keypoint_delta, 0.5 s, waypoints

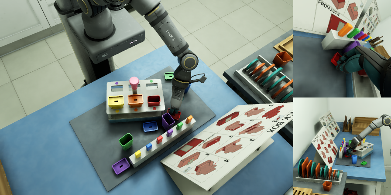R 128 751 375, 0 100 0, -36 0 -93, 0, tips 13 34 104, 19 44 105, 3 45 105. Base. Camera 785, 1 87 50, 100 -2 0

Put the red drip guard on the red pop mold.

R488374492485498524495501521t502515494i498491496m500496498 B500500500
